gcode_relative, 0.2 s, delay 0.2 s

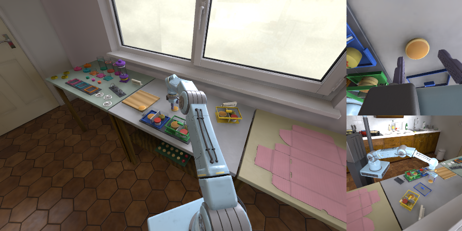R 758 -78 842, 0 0 -100, 71 -70 0, 65. Base. Head -18 42. Camera 19 159 1461, 71 -23 -67, -31 -95 0

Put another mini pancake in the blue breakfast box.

G91 G1 X0.0 Y0.0 Z-12.9
